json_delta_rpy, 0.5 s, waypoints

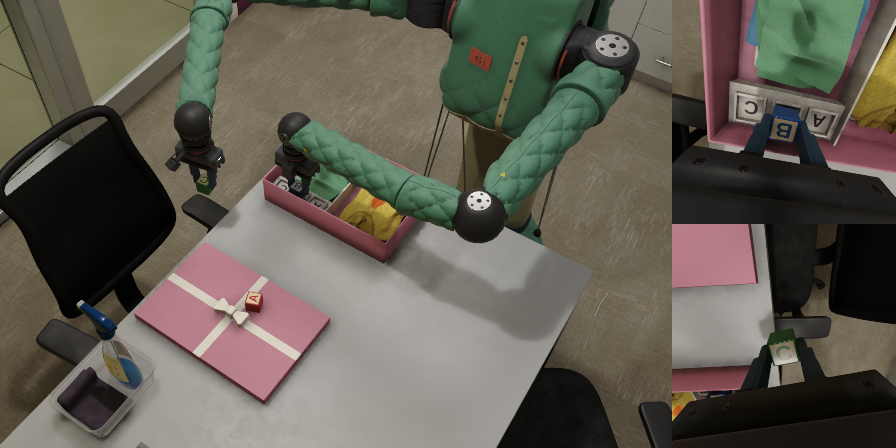R 765 -485 908, 0 0 -100, 17 -98 0, 35. L 598 -316 838, 0 0 -100, 1 100 0, 35. Base. Camera 1609 476 2324, -51 -34 -79, -56 83 1

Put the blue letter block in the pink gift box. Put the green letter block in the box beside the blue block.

{"right": {"position": {"x": -0.1, "y": 0.1, "z": 0.1}, "grip": 0.00}, "left": {"position": {"x": -0.5, "y": 2.6, "z": -0.9}, "rotation": {"roll": 0.0, "pitch": 0.1, "yaw": 0.5}, "grip": 0.00}, "base": {"forward": 0.1, "left": 0.0, "turn_left": 0.0}}
